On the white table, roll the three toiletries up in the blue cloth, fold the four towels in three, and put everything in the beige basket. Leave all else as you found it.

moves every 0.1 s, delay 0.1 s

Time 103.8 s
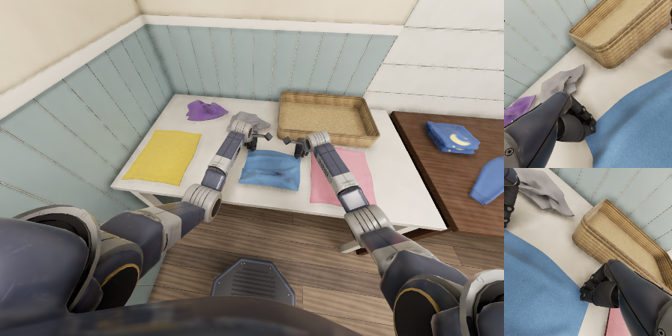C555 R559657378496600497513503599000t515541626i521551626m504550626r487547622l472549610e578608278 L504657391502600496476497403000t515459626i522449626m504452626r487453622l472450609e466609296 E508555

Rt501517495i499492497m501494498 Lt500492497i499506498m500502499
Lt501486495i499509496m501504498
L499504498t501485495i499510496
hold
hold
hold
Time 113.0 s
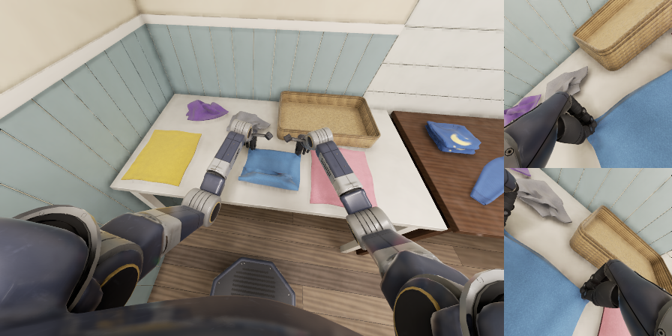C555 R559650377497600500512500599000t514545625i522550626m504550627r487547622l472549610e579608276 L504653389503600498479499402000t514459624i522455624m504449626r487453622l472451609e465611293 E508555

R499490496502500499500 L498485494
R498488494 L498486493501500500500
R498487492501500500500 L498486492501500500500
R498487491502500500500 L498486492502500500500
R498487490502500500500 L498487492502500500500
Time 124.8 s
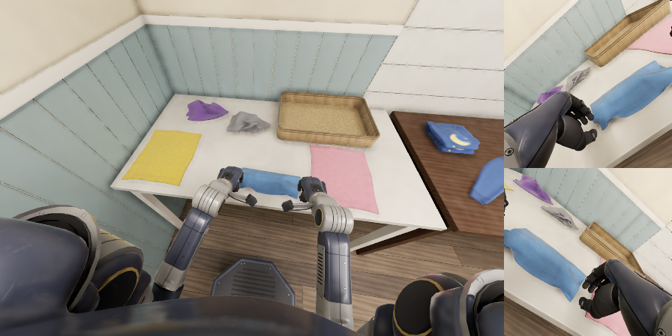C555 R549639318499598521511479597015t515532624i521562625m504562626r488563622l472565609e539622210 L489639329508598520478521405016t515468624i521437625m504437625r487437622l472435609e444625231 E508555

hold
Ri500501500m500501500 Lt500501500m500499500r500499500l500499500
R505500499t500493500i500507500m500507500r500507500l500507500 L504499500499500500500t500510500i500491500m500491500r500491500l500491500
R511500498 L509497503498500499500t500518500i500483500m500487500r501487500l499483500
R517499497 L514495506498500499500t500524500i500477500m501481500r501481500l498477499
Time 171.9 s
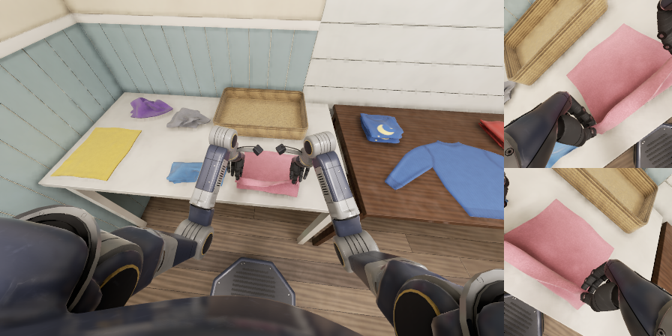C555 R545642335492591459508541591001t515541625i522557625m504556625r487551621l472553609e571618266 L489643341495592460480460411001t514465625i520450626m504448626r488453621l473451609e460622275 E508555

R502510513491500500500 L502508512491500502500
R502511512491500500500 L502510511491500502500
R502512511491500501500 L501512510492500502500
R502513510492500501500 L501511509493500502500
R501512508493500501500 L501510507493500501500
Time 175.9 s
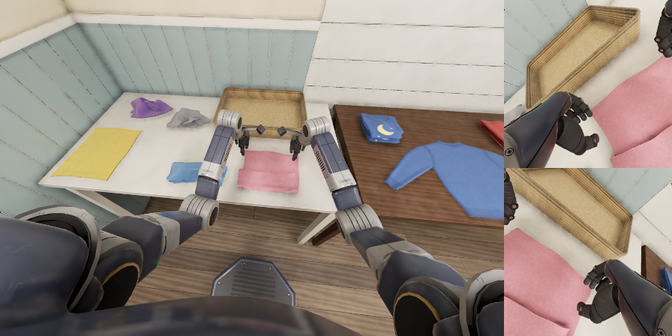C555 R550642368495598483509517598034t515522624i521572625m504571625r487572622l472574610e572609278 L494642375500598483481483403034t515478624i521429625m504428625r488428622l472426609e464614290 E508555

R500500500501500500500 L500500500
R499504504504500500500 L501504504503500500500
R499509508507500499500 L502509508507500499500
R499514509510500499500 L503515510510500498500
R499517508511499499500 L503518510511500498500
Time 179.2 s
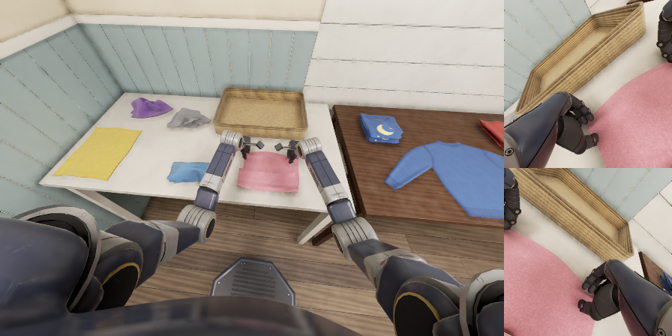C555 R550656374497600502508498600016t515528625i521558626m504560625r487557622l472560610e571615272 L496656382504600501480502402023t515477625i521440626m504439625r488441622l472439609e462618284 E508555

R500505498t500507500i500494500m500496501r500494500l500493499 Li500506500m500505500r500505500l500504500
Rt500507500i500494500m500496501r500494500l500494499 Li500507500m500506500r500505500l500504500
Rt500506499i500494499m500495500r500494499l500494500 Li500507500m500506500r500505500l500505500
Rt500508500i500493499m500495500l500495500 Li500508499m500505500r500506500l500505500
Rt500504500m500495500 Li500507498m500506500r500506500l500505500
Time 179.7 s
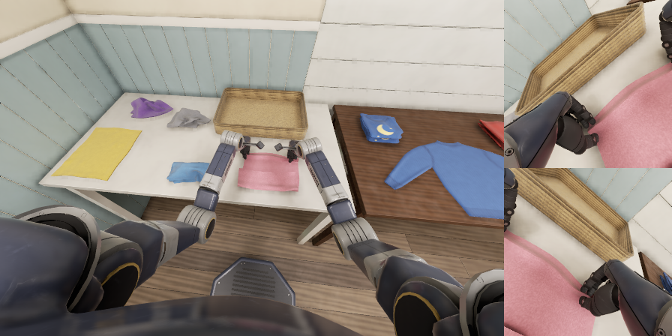C555 R550656374497600502508498600004t515533625i521552626m504554625r487548622l472551609e571615272 L496656382504600502480502402014t515477625i521448626m504447626r488448622l472445609e462618284 E508555

R500505498t500503499m500494500 Lm500505500l500505500
R500505498t500507498i499498499m500498499 Lt500494500i499500500m499500500
Rt501513497i499496499m500498498 Lt501488498i499503499m500500499
Rt501517496i499494498m500497498 Lt501484497i499505498m500501499
R500505498t502518495i499492497 Lt501486497m500502499
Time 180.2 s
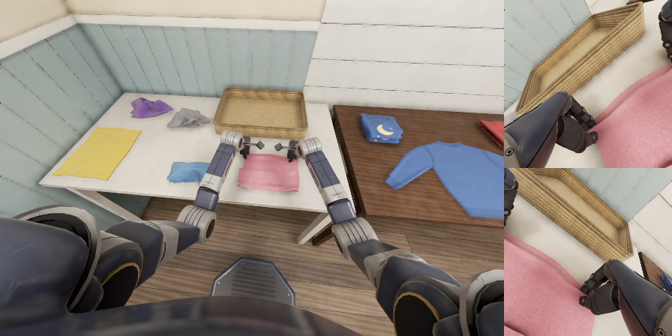C555 R550656374497600502508498600003t515534626i521552626m504552626r487547621l472549609e571615272 L496657382504600501479502402005t515472624i521453625m504451625r488453622l472450609e462618284 E508555

R500506499499500500500 Li500505498
L499504499t501488497m500502499
hold
Lm500503499
R500505498t502518494i499491497 Lt501486496i499507497
R500503498t502520493i499490496m500495497 L499502499t502484496i499508497m501504499
R500501497500500500500t502521493 L499499499500499501500
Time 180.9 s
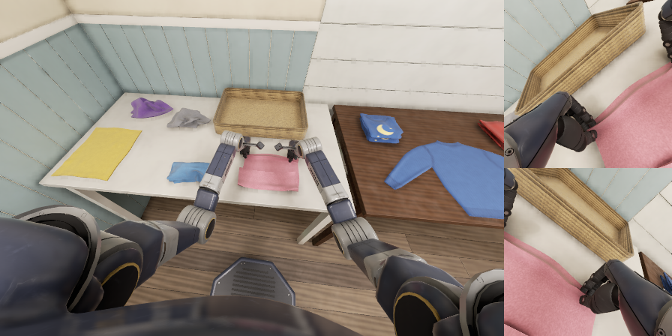C555 R550656374497600502508498600002t514535626i521552626m504552626r487547621l472549609e571615272 L496657382504600501480502402002t515470624i521453625m504452624r488453622l472451609e462618284 E508555

R500500497 L499497498t502483496
R501498497 L499496497501500500500t501483495m500504498
R501496497501499500500 L499495497m500505498
R500495497 L499494498t501483495
hold
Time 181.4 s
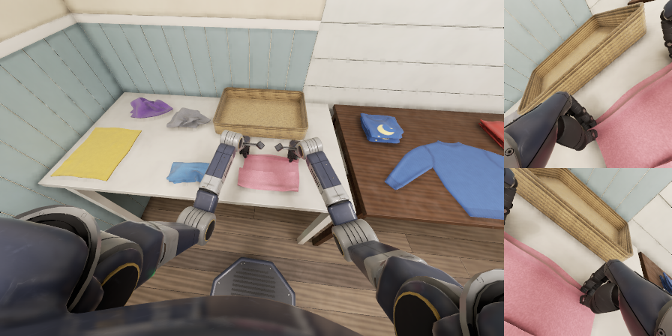C555 R550655373496600503507498600002t514536626i521552626m503553626r487547621l472549609e571616270 L495655381504600502480503402002t515469625i522453624m504452625r488453622l472451609e461619282 E508555

hold
hold
R500499499
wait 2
R501499499
hold
R500499499
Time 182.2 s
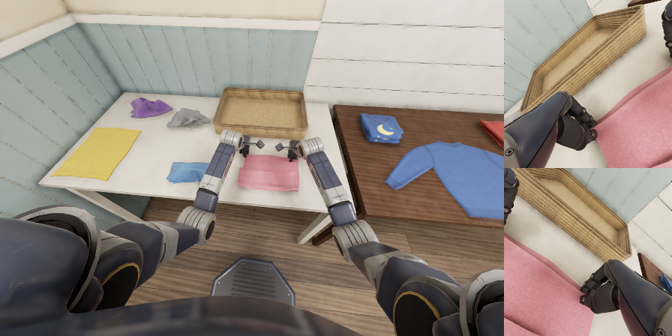C555 R550654372496600503507497600002t514536626i521552626m503553626r487547621l472549609e571616270 L495654381504600502480503402002t515469625i522453624m504452626r488453622l472451609e461619282 E508555

hold
L500498498501500500500
R499494498501501499500 L499494497
R499489496502501499500 L499490496502500500500
R498486493503500500500 L499485494503500499500
R498483492504500500500 L499483491503501499500
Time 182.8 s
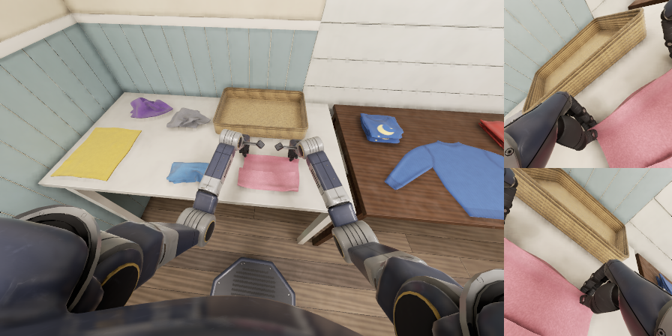C555 R549652372497600504508496600002t514536626i521552626m503553626r487547621l472549609e571616269 L495652380504600504480505402002t515469625i522453624m504452626r488453622l472451609e461619281 E508555

R498484491504500499500 L498484490503501499500
R497486490504500499500 L498486489504500499500
R497488489504500500500 L498489488504500499500
R497490486505500500500 L498490487505500499500
R497491484506500500500 L497491484506500499500
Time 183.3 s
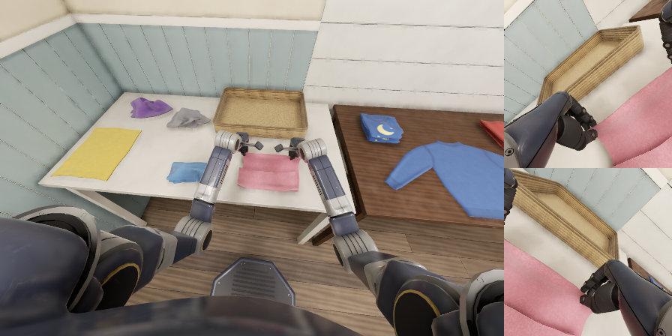C555 R548644367498599512508488599002t514536625i521552626m503553626r487547621l472549609e570619263 L494644375506599511480512403002t515469625i522453624m504452626r488453622l472451609e460622275 E508555

R497491483506500500500m501493497 L497492482506500499500
R497492482505500499500 L497493481505500499500
R497494481505500499500 L497494481506500499500
R496498481506500499500 L497497481506500499500
R496500481507500500500 L497499482506500499500
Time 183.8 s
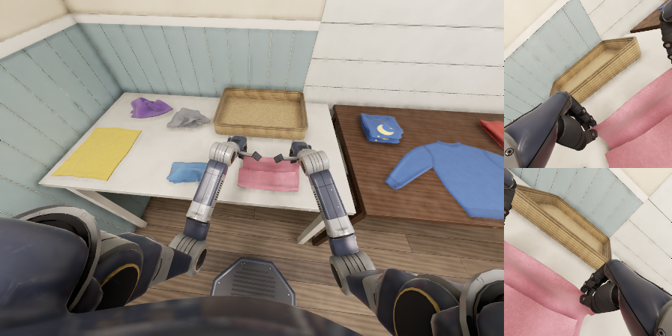C555 R547640359499597523508477597002t514536625i521552626m504554626r487547621l472549609e567624251 L493640366508597522480523405002t515469625i522453625m504452626r488453622l472451609e456626263 E508555

R497502481508500500500 L496502482507500498500
R497504481508500499500 L496505481508500498500t501483495
R496506481508500499500 L497506481509500498500
R496507482509500499500 L497507482509500499500
R498508483509500499500 L497508483508500499500
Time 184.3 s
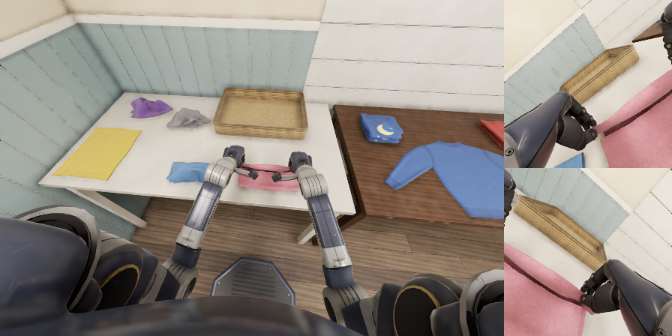C555 R545642348500592539508461592002t515537625i521552626m504554627r487547621l472549609e556628229 L491642356511592538482539410002t515469625i522453625m504452626r488453622l472451609e449628243 E508555

R498509484508500500500 L497509484508500498500
R497510485508500500500 L497510485508500498500
R498511487508500499500 L497512486508500498500
R498513488508500499500 L497513488508500499500
R499513490507500500500 L498512490507500499500
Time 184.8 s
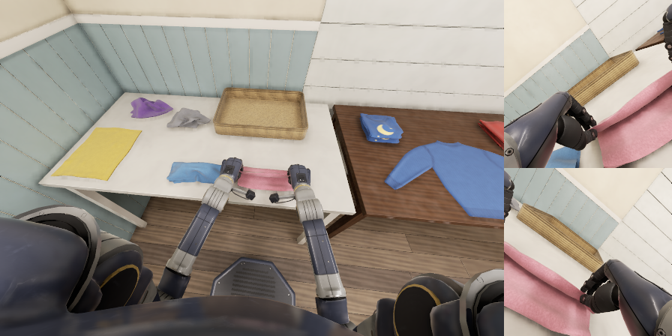C555 R543646342501586552507448585002t515537625i521553626m504554627r487547621l472549609e549626216 L489646349514586550483552416002t515469625i522453625m504452626r488453622l472451609e445626231 E508555

R499510492505500500500 L499510493505500499500m500506497
R499507494504500500500 L500508495503500499500
R499504497 L500504497
L500501498501500500500t501483495
hold
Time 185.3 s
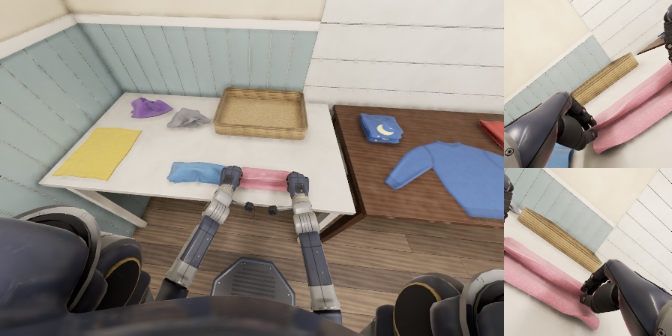C555 R543651338502581559507441580002t515537625i521553626m504554627r487547621l472549609e543623209 L489651346515581557484559421001t515469625i522453625m503452626r488453622l472451609e446624225 E508555

hold
R501498499 L500499499
R501496499t502515495i499492497m501495497r500502501l500503501 L500497499499500500500t501486496i498505498m501502498r500498500l500498501
R500495498499500500500t501503497i500503499m500504498r500511501l499510501 L500494498t500495498i500491502m500492500r500493500l498491501
R500494497498500500500t500491499i500512500m500514500r499517501l499518501 L500493498499500500500t500504499i500482501m500482499r500483500l499481501
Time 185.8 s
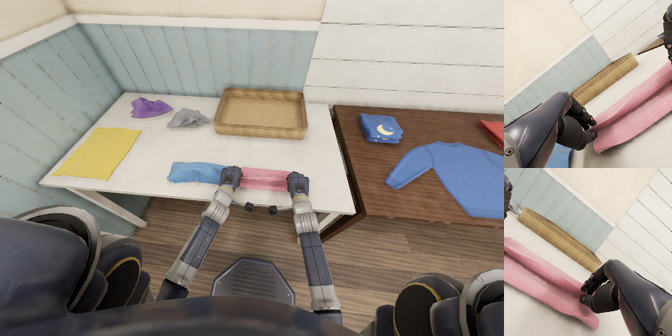C555 R543650338502581559507441581002t515537625i521554626m504555627r487549622l472551610e544623209 L489651346515581557484558421002t515468625i522452625m504451626r488452622l472449610e445624225 E508555

R501494498t500487499i500514500m500514499r500517500l500519500 L500495497498500500500t500508500i500482501m500484500r500481500l500484500
R501496499t500486500i500514499l501511499 L500496498i499484499m501488500
R500498499500499500500t500493500i500507499r501507499l501506499 Li499492499m501494500r500492500l501494499
Ri500502500 Lr500497500l501496499
R500500499500500500500r500502500 Lm500498500
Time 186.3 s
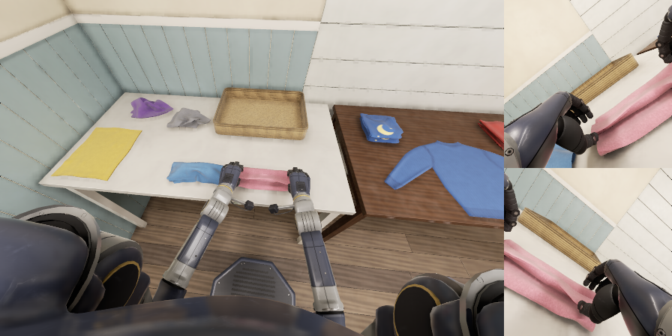C555 R543649338501582558506442582030t515524624i521570625m504569625r487568622l472570609e545624209 L489649346515582555484557419029t515475624i521431626m504432626r488432622l472431610e444624225 E508555

R500500499t500501500i500499500
hold
hold
hold
hold
R499495493497500500500 L499496494498500500500
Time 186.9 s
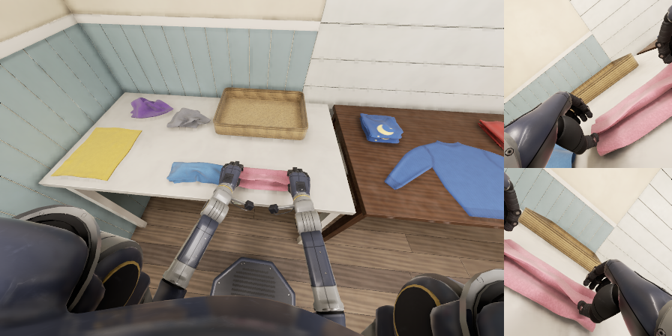C555 R543649338501582557506443582030t515524624i521569625m504570625r487570622l472572609e545624209 L489649346515582555484557419031t515476625i521431625m504431625r488430622l473428609e444624225 E508555

R499491488494500501500 L499492488495500501500
R499488485492500501500 L498488485493500502500
R498487483490500501500 L498486484491500502500
R498486485489500501500 L499486485489500502500
R498487488487500501500 L498487487487500503500
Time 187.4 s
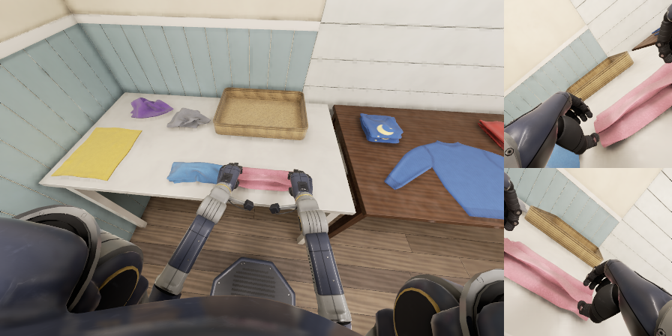C555 R542643330500590543507457590030t515524624i521569625m504570625r487570622l472572609e547623208 L488643338512590542482544412031t515476625i521431625m504430625r488430622l473428609e442624225 E508555

R499488490486500500500 L499488489486500503500
R499488491486500501500 L500488491487500503500
R499489492487500501500 L500490493488500503500
R499491494489500501500 L500491494489500502500
R500494496491500500500 L499493496491500501500
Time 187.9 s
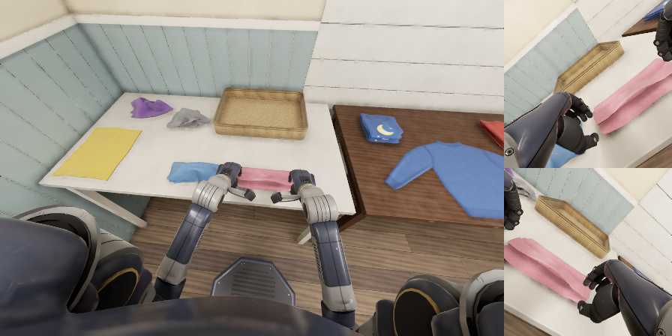C555 R541638325498598522508478597030t515524624i521569625m504570625r487570622l472572609e551626217 L487638333508597522481523405031t515476625i521431625m504430625r488430622l473428609e444626232 E508555

R500495497494500500500 L499495497493500501500
R500497498497500500500
L500499499
hold
hold
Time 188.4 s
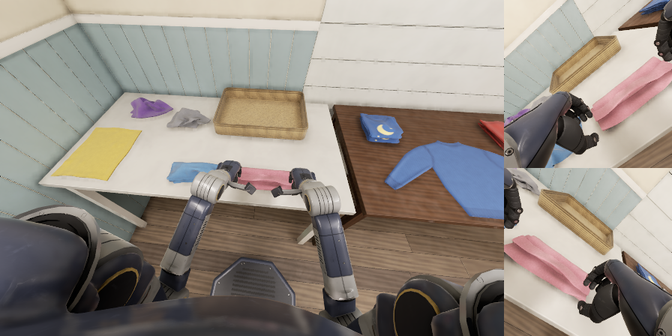C555 R541636324498599514508486599030t515524624i521569625m504570625r487570622l472572609e554627224 L487636332507599513480515403031t515476625i521431625m504430625r488430622l473428609e447627238 E508555

hold
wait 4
R502501504497500501500t500492500i500508500m500507500r500508500l500508500 L504500503497500501500t500507500i500492500m500493500r500492500l500492500
R504502509495499501500 L508501507495500501500
R507503513493499501500r500506500 L511503511493500501500
R507504514491500501500 L512504513491500501500
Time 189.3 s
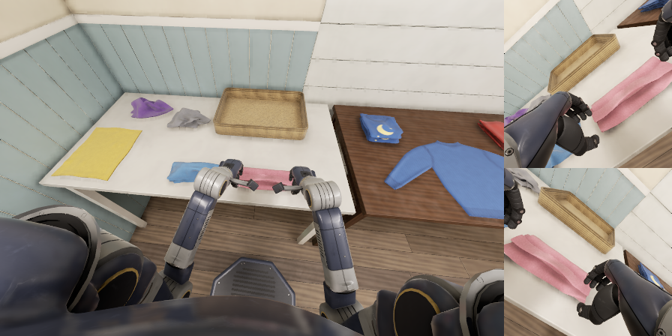C555 R542637326497599510508490599041t515519624i521575625m504575625r487576622l472578609e557628229 L489637334506599510480511403041t515481625i521425625m504425626r487424622l473422609e449628244 E508555

R507505514491500501500 L511504513491500501500
R506505514492499501500 L510505512491500502500
R505506513491499501500 L508506512491500502500
R504507513491499501500 L507506512492500501500
R504507513492500501500e512493526 L505507513492500501500
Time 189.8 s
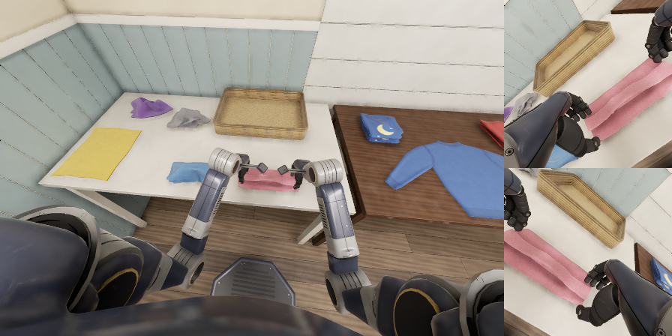C555 R546640333495600493507508600045t515517624i521577625m504577625r487577622l472579609e563626245 L495640340502600492480493402045t515483624i521423625m504424626r487422622l473420609e456627260 E508555

R503507513492500501500 L503508513492500501500
R502509513493500500500 L502510513493500501500
R501511512495500500500 L501511512495500501500
R501513508497500500500 L500512508497500501500
R500514503498500500500 L500513503497500500500
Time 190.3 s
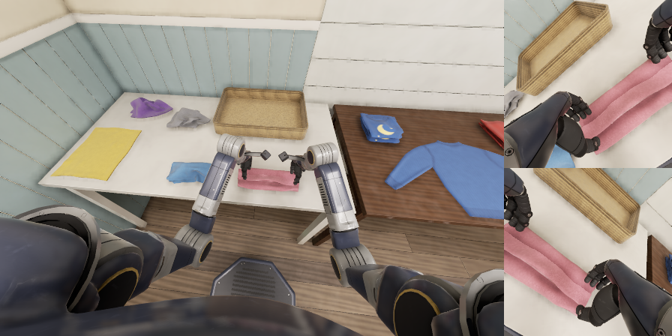C555 R547645340493597478506522597045t515517624i521577625m504577625r487577622l472579609e568622257 L496645347500597478481478404045t515483624i521423625m504424626r487422622l473420609e460624270 E508555

R499511497 L500511496
R498506491500500500500 L499507491
R498502485500500500500 L498503485
R498500482 L498500482
R498499481 L498498482
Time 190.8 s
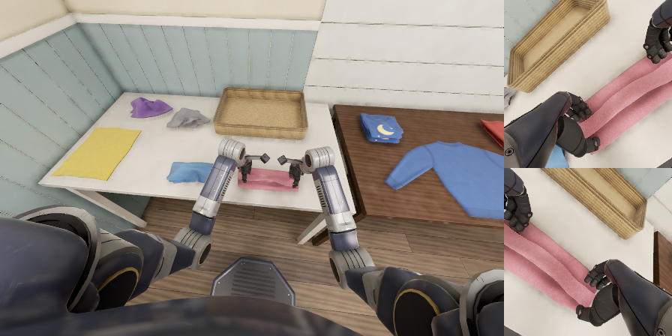C555 R547650338493597476506524597045t515517624i521577625m504576625r487577622l472579609e567623254 L496650344500597475481475405045t515483624i521423625m504424626r487422622l473420609e459625268 E508555

R498497482 L498497483
R498496483 L498496483
R498495484 L497495483
R498495483500500500500 L497496482501500500500
R497496481501500500500 L498497481
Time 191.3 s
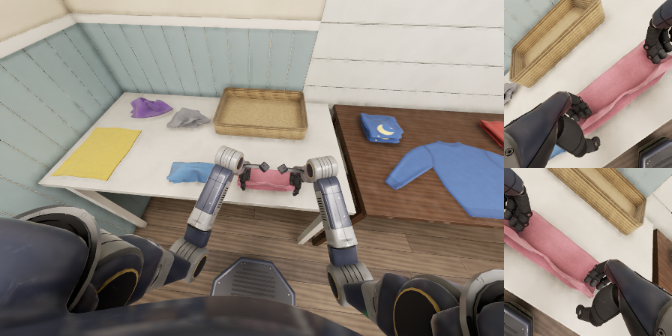C555 R546649328493597476506524597045t515517624i521577625m504576625r487577622l472579609e564626247 L495649335500597475481476405045t515483624i521423625m504424626r487422622l473420609e456627261 E508555

R497497481502500500500 L498497481501500500500
R498497482502500500500 L497497482502500500500
R498497485503500500500 L498497486504500499500
R499495489505500499500 L499495489505500499500
R499490491508500499500 L499490490507500499500
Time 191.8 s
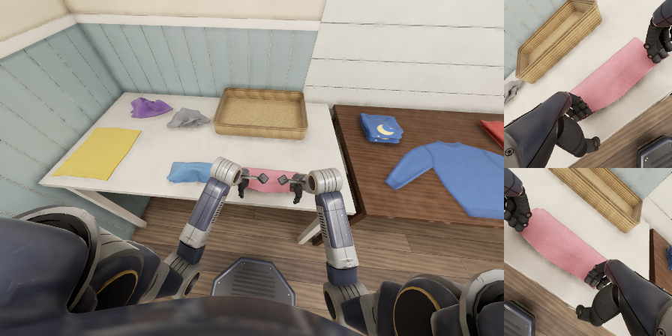C555 R544647319493598480506520598045t515517624i521577625m504576625r487577622l472579609e560628236 L494647326501598480481480404045t515483624i521423625m504424626r487422622l473420609e453628252 E508555

R499486492509500500500 L499486491509500498500
R499484493509500500500 L499484493509500498500
R500484495508500499500 L499484495508500499500
R500487497506500499500 L499487497506500499500
R500491498504500500500 L500491498504500499500
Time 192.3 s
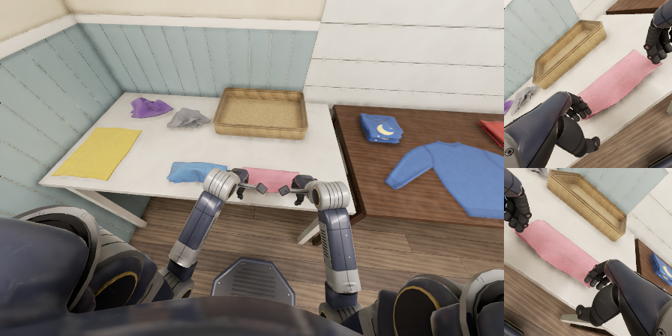C555 R544640316495600496506504600045t515517624i521577625m504576625r487577622l472579609e555628226 L493640323504600495480496402045t515483624i521423625m504424626r487422622l473420609e449628244 E508555

R500495499 L500495499
R500498499501500500500
hold
hold
hold
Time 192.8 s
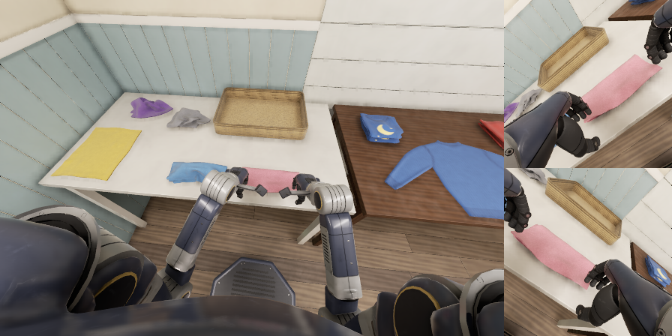C555 R544638316495600500506500600045t515517624i521577625m504576625r487577622l472579609e554628225 L493638323505600499480500402045t515483624i521423625m504424626r487422622l473420609e448628243 E508555

B500504500
B500510500
B500517500
B500523501
B500530501
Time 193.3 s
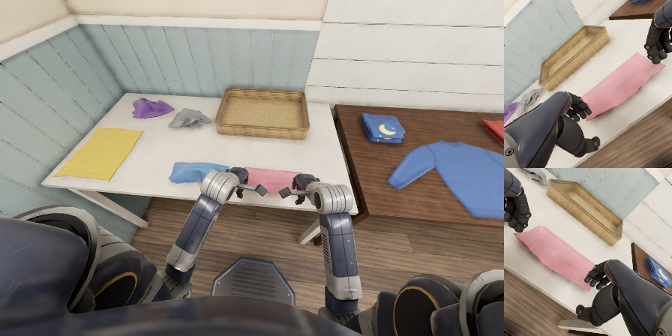C555 R544638316494600500506500600045t515517624i521577625m504576625r487577622l472579609e552628225 L493638323504600499480500402045t515483624i521423625m504424626r487422622l473420609e446628243 E508555

B500537501
B499542501
B499547501
L499499499 B500552501
B500557501
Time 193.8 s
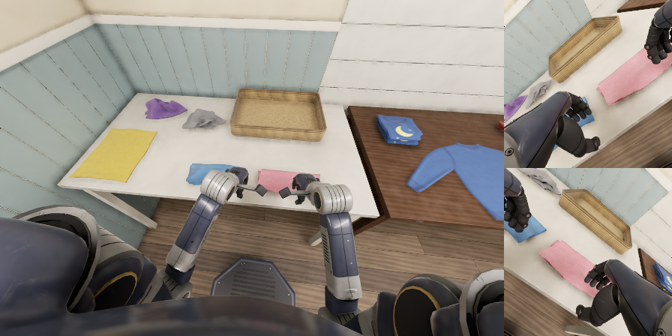C555 R544638316495600500506500600045t515517624i521577625m504576625r487577622l472579609e554628225 L493638323504600499480500402045t515483624i521423625m504424626r487422622l473420609e448628243 E508555

B499560502
B499563502
B499566502
R499499499 B499569502
B499570502
